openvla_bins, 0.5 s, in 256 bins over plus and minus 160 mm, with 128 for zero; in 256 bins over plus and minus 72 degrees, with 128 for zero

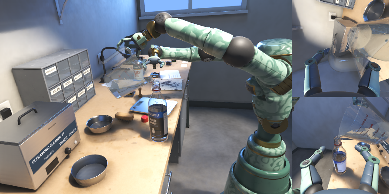R 31 -124 870, -7 52 -85, -99 3 10, 52, tips 0 -32 96, 0 31 97. L -81 -150 735, -81 54 24, 59 74 33, 40, tips 0 29 95, 0 -21 96. Camera 519, -7 -91 -41

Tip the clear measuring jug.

128 128 128 128 128 128 160 128 128 128 128 128 128 128 128 128 128 128 128 75 128 128 128 128 128 128
